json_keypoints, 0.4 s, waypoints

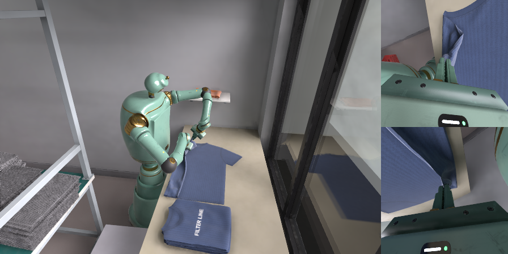R 271 73 931, -15 59 -79, -97 8 24, 2. L 297 194 959, -48 28 -83, 81 -22 -54, 3. Base. Camera 726 -1291 1877, -26 84 -47, 96 30 1
{"right": {"points": [288.6, 1.6, 1025.8, 281.7, 71.6, 928.0, 260.4, 73.4, 933.2]}, "left": {"points": [353.7, 160.3, 1058.6, 306.0, 191.4, 952.4, 287.3, 196.4, 964.7]}, "base": [0.0, 0.0, 0.000]}

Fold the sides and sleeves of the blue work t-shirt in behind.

{"right": {"points": [279.0, -1.4, 1032.8, 262.5, 69.1, 936.6, 243.6, 70.7, 943.1]}, "left": {"points": [326.7, 155.4, 1075.2, 271.4, 188.3, 973.3, 255.0, 192.1, 985.6]}, "base": [-0.2, -0.1, 0.000]}
